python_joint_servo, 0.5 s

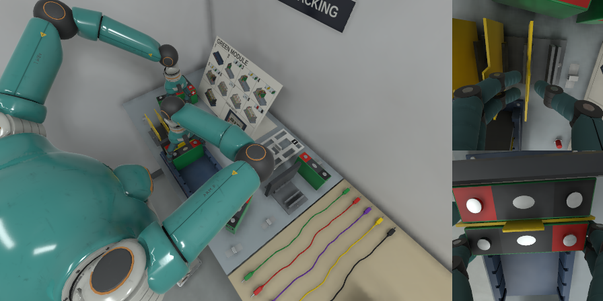R joints 93 29 -76 103 -94 85 -71, 368 40 93, 0 2 -100, 97 -26 -1, 126, tips 0 -74 145, 12 70 147, -12 70 147. L joints 120 54 -126 90 -57 56 26, 512 215 114, -1 0 -100, 97 -25 -1, 15, tips 0 17 145, 12 -16 147, -12 -16 147. Torso joints 476. Base. Camera 143 -369 770, 40 36 -84, 64 -77 -2
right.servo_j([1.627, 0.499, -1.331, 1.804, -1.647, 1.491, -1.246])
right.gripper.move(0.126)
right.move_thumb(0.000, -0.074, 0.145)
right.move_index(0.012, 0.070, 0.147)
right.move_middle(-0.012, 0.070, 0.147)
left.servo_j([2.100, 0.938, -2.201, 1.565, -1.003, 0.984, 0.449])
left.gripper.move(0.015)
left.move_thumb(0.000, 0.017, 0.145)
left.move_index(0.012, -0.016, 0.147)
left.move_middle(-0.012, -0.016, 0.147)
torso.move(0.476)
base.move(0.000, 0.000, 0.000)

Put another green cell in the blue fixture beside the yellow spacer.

right.servo_j([1.667, 0.639, -1.265, 1.842, -1.567, 1.554, -1.182])
right.move_thumb(0.000, -0.083, 0.141)
right.move_index(0.012, 0.080, 0.143)
right.move_middle(-0.012, 0.081, 0.143)
left.servo_j([2.102, 0.936, -2.199, 1.563, -1.001, 0.988, 0.449])
left.gripper.move(0.000)
left.move_thumb(0.000, 0.008, 0.145)
left.move_index(0.012, -0.006, 0.147)
left.move_middle(-0.012, -0.006, 0.147)
